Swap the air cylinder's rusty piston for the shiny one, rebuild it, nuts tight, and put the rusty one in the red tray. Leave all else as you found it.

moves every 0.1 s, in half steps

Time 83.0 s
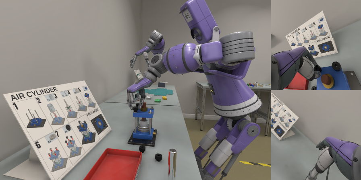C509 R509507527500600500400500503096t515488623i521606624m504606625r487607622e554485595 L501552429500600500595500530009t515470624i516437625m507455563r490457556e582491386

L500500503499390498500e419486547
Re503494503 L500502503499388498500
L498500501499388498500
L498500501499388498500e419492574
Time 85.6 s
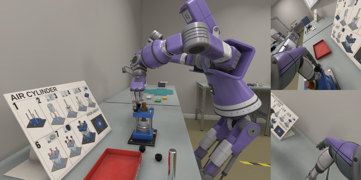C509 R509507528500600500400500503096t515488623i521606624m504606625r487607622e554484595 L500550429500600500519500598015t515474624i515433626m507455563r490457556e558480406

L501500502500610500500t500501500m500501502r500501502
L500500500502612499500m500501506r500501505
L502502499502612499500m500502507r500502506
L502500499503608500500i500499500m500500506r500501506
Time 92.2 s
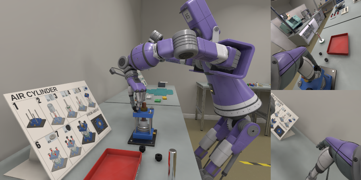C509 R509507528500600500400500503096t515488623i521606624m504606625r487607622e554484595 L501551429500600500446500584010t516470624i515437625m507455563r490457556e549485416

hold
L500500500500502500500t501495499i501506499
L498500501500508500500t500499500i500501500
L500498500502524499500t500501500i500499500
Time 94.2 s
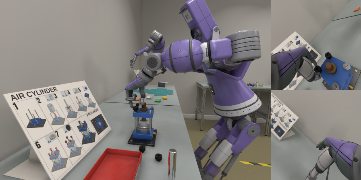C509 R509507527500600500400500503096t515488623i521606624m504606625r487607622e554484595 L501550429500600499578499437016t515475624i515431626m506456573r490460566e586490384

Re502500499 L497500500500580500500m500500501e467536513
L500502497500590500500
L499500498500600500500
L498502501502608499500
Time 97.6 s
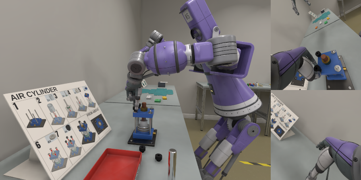C509 R509507528500600500400500503096t515488623i521606624m504606625r487607622e554484596 L500551429501600499521498402010t516471624i515436626m507456563r490458556e572493391

L500500497503400503500m500499499r499498499
L500500497503414503500
L500500500501420502500
L500500500500422500500
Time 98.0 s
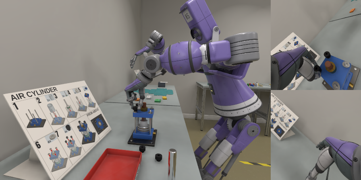C509 R509507528500600500400500503096t515488623i521606624m504606625r487607622e554484596 L500551429500600499583499444011t516471624i515437625m507455562r489456555e585491384

L500500500500426500500
L500500500501426502500
L502500499500418500500
L500500500500412500500
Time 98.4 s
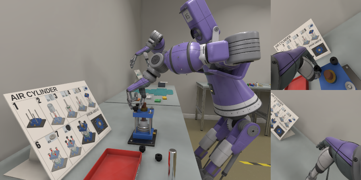C509 R509507527500600500400500503096t515488623i521606624m504606625r487607622e554484596 L501551429501600500600499499010t515471624i515436625m507455562r489456555e586491384

L500500500500404500500
L500500500500394500500
L500500500499390498500
L500500500499388498500e412486564
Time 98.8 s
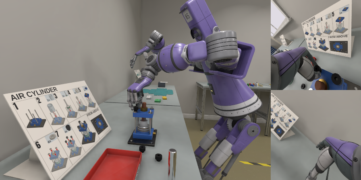C509 R509507527500600500400500503096t515488623i521606624m504606625r487607622e554484595 L500551429500600501571499571011t515471624i515437625m507455562r489456555e573489391

L500500500499386498500
L500500500499388498500
L501502502499390498500t502488497i501511497e431492574
L501502502499388498500e440470577
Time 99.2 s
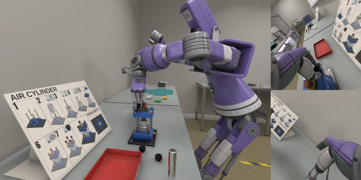C509 R509507527500600500400500503096t515488623i521606624m504606625r487607622e554484596 L500551429499600500495500600011t515472624i515437625m507455562r489456555e557488406

L501500502499400498500e455472567
L500500503500422497500e470482550
L498500501502450499500
L498500501500478500500
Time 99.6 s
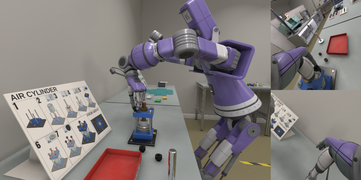C509 R509507528500600500400500503096t515488623i521606624m504606625r487607622e554484595 L500551429500600500448500585011t515471624i515437626m507455562r489456555e549484416

hold
L500500500500500500500
hold
Lt501494499i501507499
L500500500500502500500t500499500i500501500
L500500500500512500500t500501500i500499500
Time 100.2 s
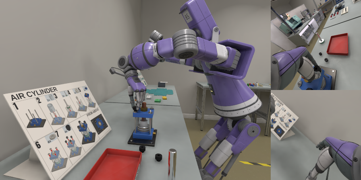C509 R509507527500600500400500503096t515488623i521606624m504606625r487607622e554484595 L500551429500600500447500585012t515472624i515436626m507455562r489456555e549484416

L500498500500532500500t500501500i500499500
L500496500500556500500t500502500i500498500e517478477
L500492500500584500500t500503500i500498500
L500492500500604500500t500502500i500496499m500500502r500501502
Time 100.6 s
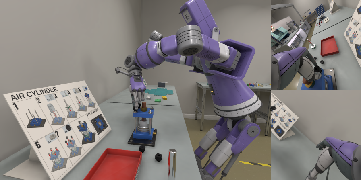C509 R509507528500600500400500503096t515488623i521606624m504606625r487607622e554485595 L500550429500600500486500599015t515474624i515433626m507455562r489456555e553481411

L502496499500608500500m500501507r500501505e555486438
L500500500500610500500m500502507
L501502502502610499500m500501507r500501505e576524423
L501502502502610499500m499500505r501501505
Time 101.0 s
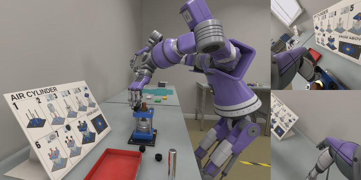C509 R509507528500600500400500503096t515488623i521606624m504606625r487607622e554484596 L500550429501600500564500577016t515475624i515430625m507457570r489458561e567481397

L500500497501610502500i500501500m499500502r501501504
L500498497501606502500m500500502r500501503
L500498500503598500500r500501502e563520466
L499500498503590500500
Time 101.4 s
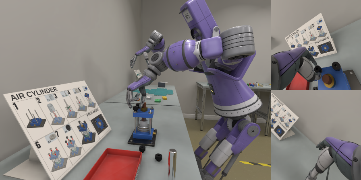C509 R509507527500600500400500503096t515488623i521606624m504606625r487607622e554484596 L501550430501600499600499508016t515475624i515431625m506457573r490459565e583487385

L497500497501584502500
L497502497503576500500
L497500497503572500500
Re501500502 L499500498502574499500e486518505
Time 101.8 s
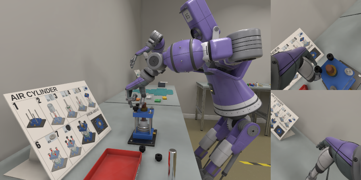C509 R509507527500600500400500503096t515488623i521606624m504606625r487607622e554484596 L501550429500600500586500449016t515475624i515431625m507457574r490460566e586489384

L499500498500576500500e472528511
L499500498500582500500e462532517
L500498500500594500500
L500502500500608500500
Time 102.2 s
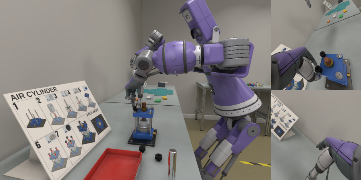C509 R509506527500600500400500503096t515488623i521606624m504606625r487607622e554484596 L501549429500600499548500412016t515475624i515431625m507457574r490460566e578495388

L498504501500610500500
L498500501500612500500e403506575
L500500500499614498500e405492589
L500500500497614500500
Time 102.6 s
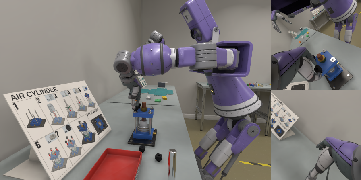C509 R509507527500600500400500503096t515488623i521606624m504606625r487607622e554484596 L501550429500600502457501410016t515475624i515431625m507457574r490460566e558496403

L498502501496612501500
L500508500494606500500e444496581
L500506497496582498500e464486559
L500502497496558498500
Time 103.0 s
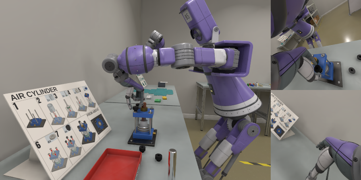C509 R509507528500600500400500503096t515488623i521606624m504606625r487607622e554484596 L501551430500600502407501463016t515475624i515431625m507457574r490460566e547495419

L500500497496530501500e492488515
hold
hold
hold
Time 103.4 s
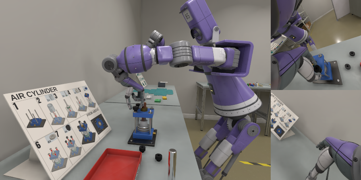C509 R509507527500600500400500503096t515488623i521606624m504606625r487607622e554484596 L501551429500600501403500476016t515475624i515431625m507457574r490460566e546494421

L499500498t500498500i500502500
Lt500496500i500504500
hold
Lt500497500i500504500
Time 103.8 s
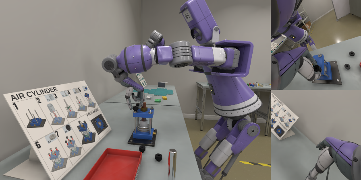C509 R509507528500600500400500503096t515488623i521606624m504606625r487607622e554484596 L500551429500600500403500476011t515471624i515434625m507457574r490460566e546494421

Lt500497500i500504500
Lt500497500i500499500
Lt500499500i500502499
Lt500496499i501507498m500500499r500500499
Lt501491497i502512497m500500497r500500497
Lt501490497i502512497
L500500500500494500500m500500497r500500497
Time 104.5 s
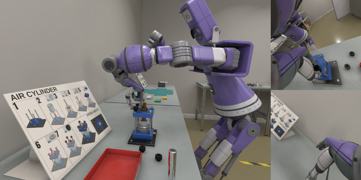C509 R509507528500600500400500503096t515488623i521606624m504606625r487607622e554484596 L500551429500600500403500476008t515470624i516436625m507457572r490460564e546494421

L500500500500476500500m500500497r500500497
L500500500500452500500m500500497
L500500500500422500500m500500497r500500497
L499500498500400500500e541496432
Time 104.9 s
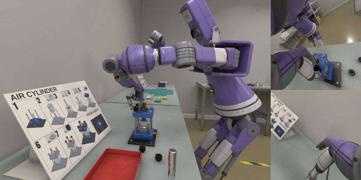C509 R509507528500600500400500503096t515488623i521606624m504606625r487607622e554484596 L500551429500600500417500444008t515470624i516436625m507457568r490460560e549495415

L499500498500390500500m500500497r500499497
L500500500501388502500
L499500498501386502500e589492411
L499500498501390502500m500499498r500499499
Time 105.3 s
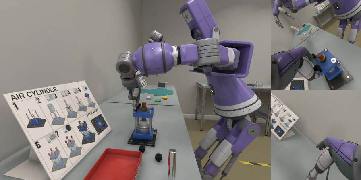C509 R509507527500600500400500503096t515488623i521606624m504606625r487607622e554484596 L500551429500600499487499401008t515470624i516436625m507457565r490459557e564493397

L502500499501390502500
L502500499501390502500e586490446
L500500500503406503500
L500500500503418503500
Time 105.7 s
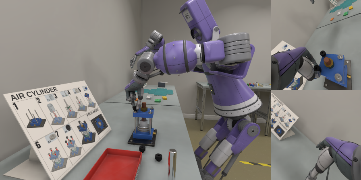C509 R509507528500600500400500503096t515488623i521606624m504606625r487607622e554484596 L501551429501600499555499416009t515470624i516436625m507456563r490458556e582491386

L500500500501422502500
L500500500500424500500
L500500500500426500500t503490497i501510497r500499499
L500502500500424500500
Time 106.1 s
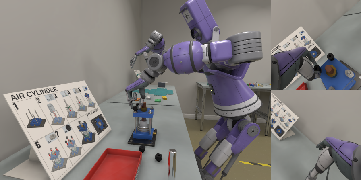C509 R509507528500600500400500503096t515488623i521606624m504606625r487607622e554484596 L501551429500600500594500467009t515470624i516437625m507456563r490457556e587491384

L500502500500414500500
L500500500500410500500
L500500500500402500500
L498502501499394498500
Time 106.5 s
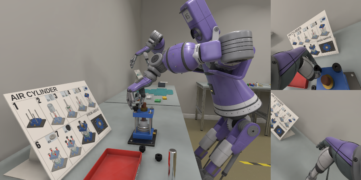C509 R509507527500600500400500503096t515488623i521606624m504606625r487607622e554484596 L501551429500600501594500534009t516470624i516437625m507456563r490457555e580490387

L498500501499388498500
L498500501499388498500e412488567
L500500500499386498500
L500500500497386497500
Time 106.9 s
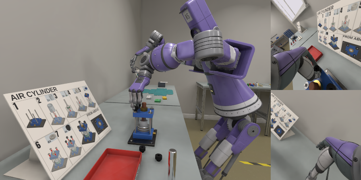C509 R509507528500600500400500503096t515488623i521606624m504606625r487607622e554484596 L500551429499600501537499593009t516470624i516437625m507456563r490457555e562488399

L498502501497390497500e436494572
L500502503497390497500e446474574
L501500502499406498500e459474563
L500500500500432497500e475484544
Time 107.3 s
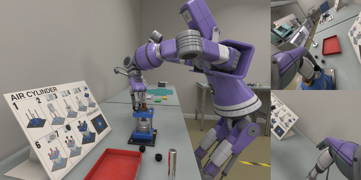C509 R509507528500600500400500503096t515488623i521606624m504606625r487607622e554484596 L501551429499600499462500592009t516470624i516437625m507456563r490457555e551485413

L498500501502460499500
hold
L500500500
hold
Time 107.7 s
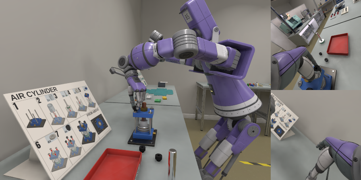C509 R509507527500600500400500503096t515488623i521606624m504606625r487607622e554484595 L501551429500600500446500584009t516470624i515437625m507456563r490457555e549484416

hold
L500496500
L500492500e500490503
L500488500
